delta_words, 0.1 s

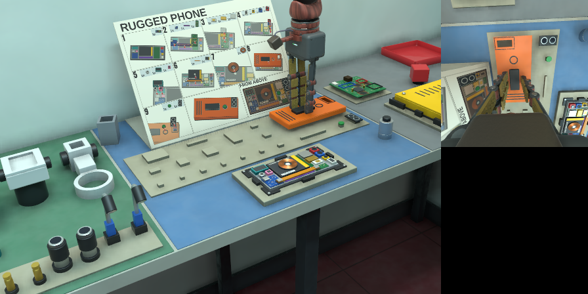R 172 501 1107, 0 100 0, 47 0 -88, 31. Camera 545, -3 48 87, 100 6 0

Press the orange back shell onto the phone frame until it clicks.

R right 0 tipaway 0 close 13
